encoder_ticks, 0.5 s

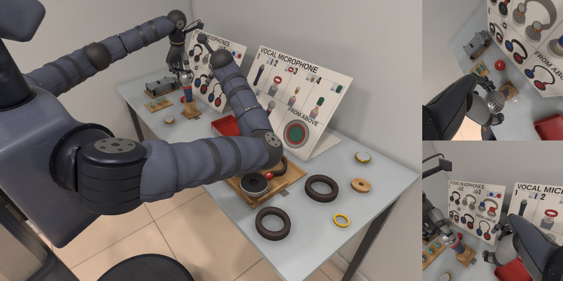R joints 67 25 -57 91 -130 61 -102, 659 3 208, 8 66 -74, 99 -12 0, 29, tips 15 16 124, 15 78 126, 6 44 74, -10 40 66, -22 39 60. L joints 89 15 -74 46 69 -106 95, 671 157 182, -22 -40 -89, -31 -83 46, 59, tips 15 -10 125, 24 -84 125, 7 -84 126, -10 -40 66, -21 -39 60. Torso joints 645. Base. Camera -62 -545 637, 60 50 -62, 58 -81 -9
2810,2337,1404,3078,564,2743,882,29,15,16,124,15,78,126,6,44,74,-10,40,66,-22,39,60,3066,2216,1210,2573,2830,845,3133,59,15,-10,125,24,-84,125,7,-84,126,-10,-40,66,-21,-39,60,645,0,0,2048

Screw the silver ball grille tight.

2810,2337,1403,3078,563,2743,882,29,16,16,124,15,78,126,6,44,74,-10,40,66,-22,39,59,3033,2199,1307,2561,2828,747,3738,59,15,-9,124,24,-83,125,6,-84,126,-10,-40,66,-22,-39,60,645,0,0,2048
